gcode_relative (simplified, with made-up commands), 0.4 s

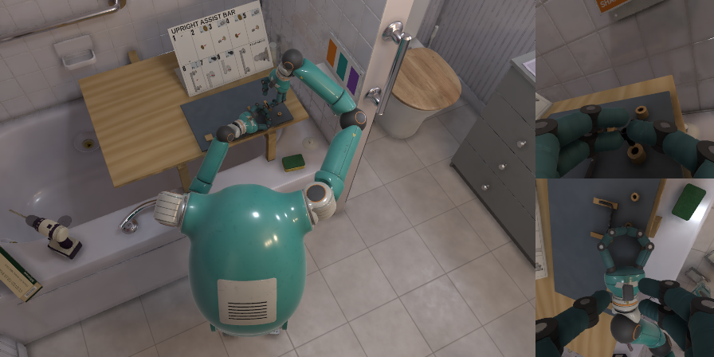R 556 -90 1027, 14 31 -94, -74 -60 -31, 26, tips 0 -22 146, 12 21 147, -12 21 147. L 625 -91 853, 63 -75 -21, -75 -52 -41, 0, tips 0 10 129, 12 -5 129, -12 -8 131. Base. Camera -608 -24 2329, 52 -3 -85, -3 -100 2

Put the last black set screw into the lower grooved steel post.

T1 G91 G1 X43.2 Y-38.0 Z-78.5 A-9.5 B8.1 C-25.3 S25.8
